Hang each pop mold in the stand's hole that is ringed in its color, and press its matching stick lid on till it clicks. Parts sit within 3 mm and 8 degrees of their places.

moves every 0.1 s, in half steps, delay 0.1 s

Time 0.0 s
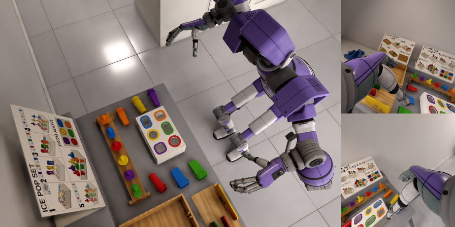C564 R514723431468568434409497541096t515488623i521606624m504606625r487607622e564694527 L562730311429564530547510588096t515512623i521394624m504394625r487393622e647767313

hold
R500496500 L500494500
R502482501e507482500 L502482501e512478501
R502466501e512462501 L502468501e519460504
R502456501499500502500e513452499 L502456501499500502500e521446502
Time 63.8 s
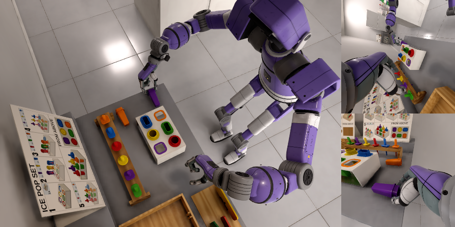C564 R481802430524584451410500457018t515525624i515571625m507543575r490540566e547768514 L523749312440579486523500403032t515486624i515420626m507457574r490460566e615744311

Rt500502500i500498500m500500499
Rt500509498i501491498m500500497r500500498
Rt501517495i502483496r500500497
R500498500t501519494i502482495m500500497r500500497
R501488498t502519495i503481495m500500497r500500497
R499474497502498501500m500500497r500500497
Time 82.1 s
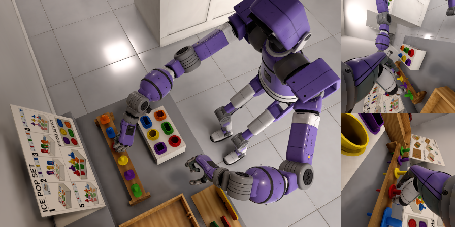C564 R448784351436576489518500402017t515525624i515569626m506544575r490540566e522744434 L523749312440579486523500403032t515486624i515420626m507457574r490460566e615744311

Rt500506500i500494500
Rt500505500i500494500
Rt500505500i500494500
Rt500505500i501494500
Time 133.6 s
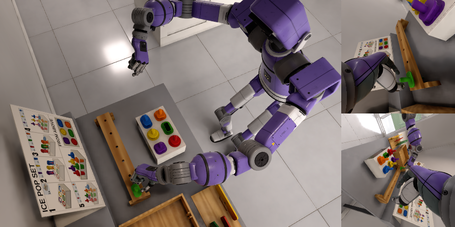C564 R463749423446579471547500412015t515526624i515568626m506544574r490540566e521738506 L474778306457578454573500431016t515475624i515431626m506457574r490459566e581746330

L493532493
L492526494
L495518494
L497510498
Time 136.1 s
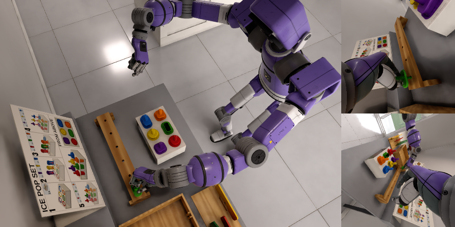C564 R463749423446579471547500412015t515526624i515568626m506544574r490540566e521738506 L473775305457577454573500431002t515466624i516442625m507456567r490459559e579743331

L510420524
L520426548m500500497
L531438570r500499499e531504473
L539450588
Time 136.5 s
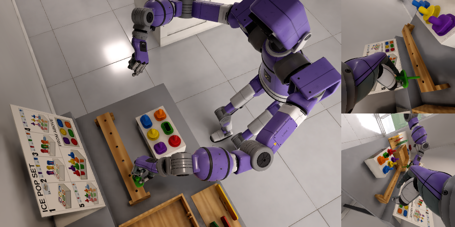C564 R463749423446579471547500412015t515526624i515568626m506544574r490540566e521738506 L477759315457577454573500431002t515466624i516442625m507456564r490458557e583742326

L542460597m500499498r499499499
L544470606
L546478610
L545484607
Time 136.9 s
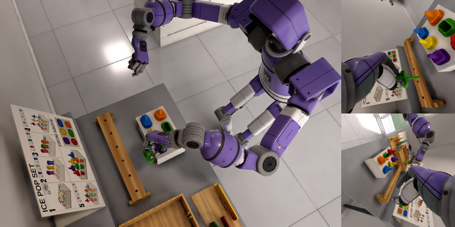C564 R463749423446579471547500412015t515526624i515568626m506544574r490540566e521738506 L487752337456577453573500432003t515466624i516442625m507455562r489457556e587745324

L547494608
L547506608
L543516603
L539528595500498500500
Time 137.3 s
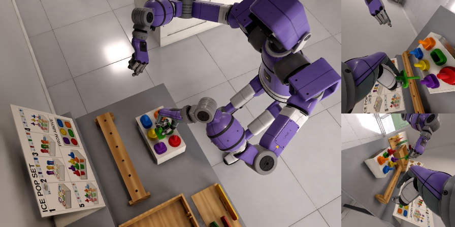C564 R463749423446579471547500412015t515526624i515568626m506544574r490540566e521738506 L498753360457577454573500431003t515466624i516442625m507455562r489457556e586750327

L531534575
L522534552
L513526531
L505514513
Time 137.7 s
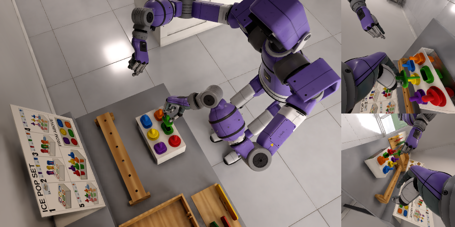C564 R463749423446579471547500412015t515526624i515568626m506544574r490540566e521738506 L503759372457577453574500432003t515466624i516442625m507455562r489457556e586755331

hold
L500500500
hold
L500502500
L500510500501502498500
L499520502501504498500
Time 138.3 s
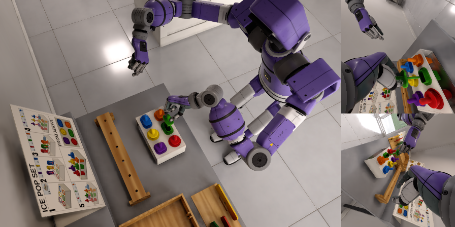C564 R463749423446579471547500412015t515526624i515568626m506544574r490540566e521738506 L503760373457577453573500432003t515466624i516442625m507455562r489457556e586756331

L497538501500504500500
L498554499502504501500
L500560500
L501558498
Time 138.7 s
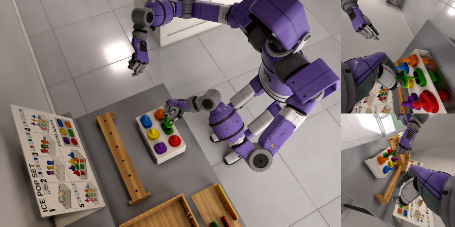C564 R463749423446579471547500412015t515526624i515568626m506544574r490540566e521738506 L503769373456578456571500430003t515466624i516442625m507455562r489457556e591761331

L500544500
L500530500
L500518500
L500512500
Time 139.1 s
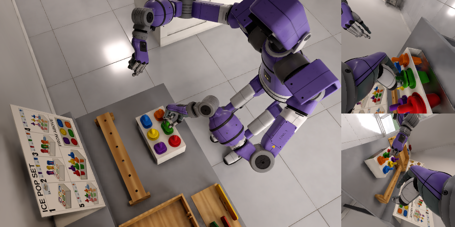C564 R463749423446579471547500412015t515526624i515568626m506544574r490540566e521738506 L503778373456578456571501430003t515466624i516442625m507455562r489457556e593764332

hold
hold
L500508500
L500514500t503488497
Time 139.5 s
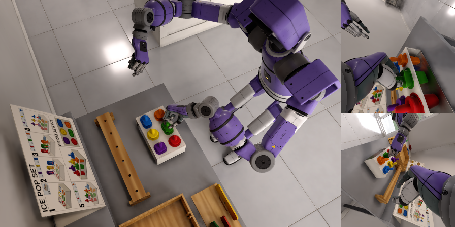C564 R463749423446579471547500412015t515526624i515568626m506544574r490540566e521738506 L502779373455578456571501430003t515466624i516442625m507455562r489457556e594764332

L501516498
L501518498
hold
L498514499499500497500
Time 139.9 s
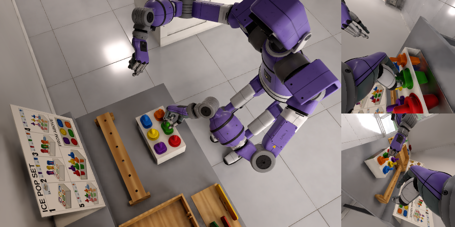C564 R464749423446579471547500412015t515526624i515568626m506544574r490540566e521738506 L503780373455577456571501430003t514466624i516442625m507455562r489457556e594765332

L498504499
L499494497
L499488497
L500486500
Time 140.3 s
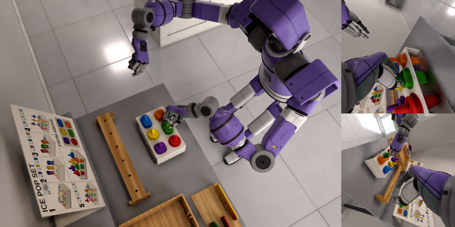C564 R463749423446579471547500412015t515526624i515568626m506544574r490540566e521738506 L503779373456578455571500430003t516466624i516442625m507455562r489457556e593764332

L502490501
hold
hold
hold
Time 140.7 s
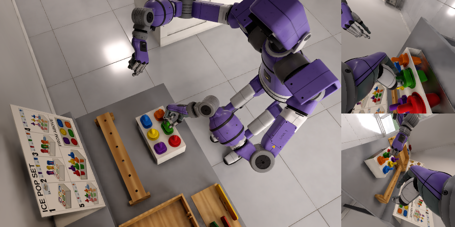C564 R463749423446579471547500412015t515526624i515568626m506544574r490540566e521738506 L503777373456578455571500430003t516466624i516442625m507455562r489457556e593764332

L500506500
L500514500
L500512500
hold
hold
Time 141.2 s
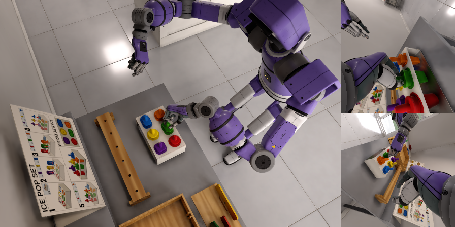C564 R463749423446579471547500412015t515526624i515568626m506544574r490540566e521738506 L503779373455578455571500430003t516466624i516442625m507455562r489457556e594764332

Lt501494498i501506498
Lt501500500i500501500
Lt500501500i500499500
Lt500502500i500499500
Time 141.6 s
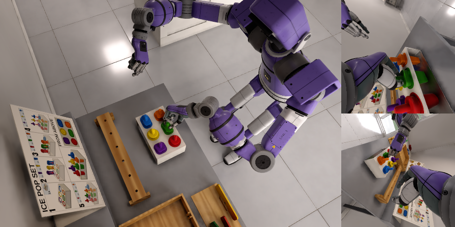C564 R463749423446579471547500412015t515526624i515568626m506544574r490540566e521738506 L503779373456578455571500430005t516468624i516440626m507455562r489457556e594764332

Lt500502500i500498500
Lt500503500
Lt500505500i499494499m500501504r500501504
Lr501502506
Li500496500m500501507r501502507
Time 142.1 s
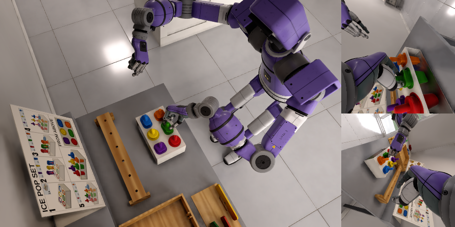C564 R463749423446579471547500412015t515526624i515568626m506544574r490540566e521738506 L503779373456578455571500430011t516472624i515436625m507456565r489458558e594764332

Lr500501505
L500494500t499501500r500501504
L500484500m499500502r500500502
L499468497m499500502
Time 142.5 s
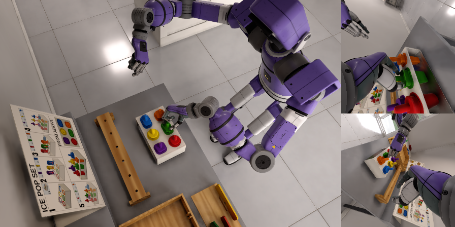C564 R463749423446579471547500412015t515526624i515568626m506544574r490540566e521738506 L503778373456578455571500430014t515474624i515433625m507457570r490460565e593764332

L502454490500502500500m500500502r500500501
L509440472500506500500m500500502
L519436448501508498500m500500502
L525436425501512498500e539448444
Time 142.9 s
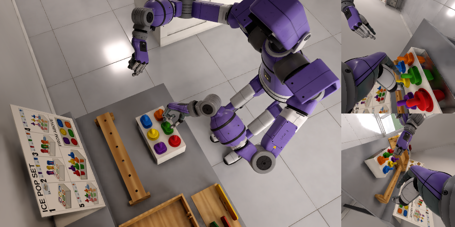C564 R463749423446579471547500412015t515526624i515568626m506544574r490540566e521738506 L504767369454578457569500428014t515474624i516433625m506457573r490460566e594757326

L532440405500514500500m500499501
L535448393501514498500m500499501
L537456387501512498500
L537462387501512498500
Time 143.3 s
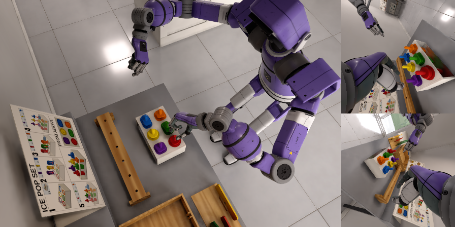C564 R463749423446579471547500412015t515526624i515568626m506544574r490540566e521738506 L511755348451578462561500421014t515474624i516433625m506456574r490460566e608747314

L538468385501514498500
L539476388500514500500
L536488396500514500500
L528498415499512497500
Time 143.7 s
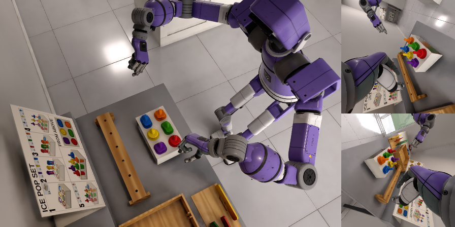C564 R463749423446579471547500412015t515526624i515568626m506544574r490540566e521738506 L519749323447578467553500415014t515474624i516433625m506456574r490460566e621741309

L518504442499510497500
L510502468500506500500
hold
L501502498
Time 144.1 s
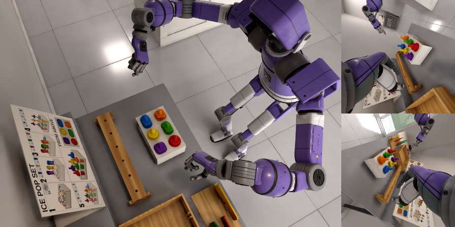C564 R463749423446579471547500412015t515526624i515568626m506544574r490540566e521738506 L523749312446579471547501412014t515474624i516433625m506456574r490460566e624740308

hold
hold
hold
hold
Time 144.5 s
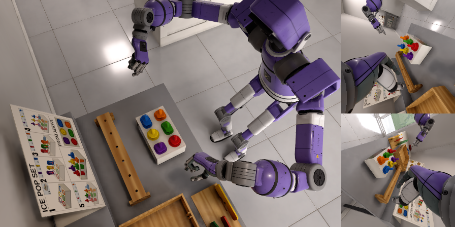C564 R463749423446579471547500412015t515526624i515568626m506544574r490540566e521738506 L523749312446579471547500412014t515474624i516433625m506456574r490460566e624740308

hold
hold
hold
hold
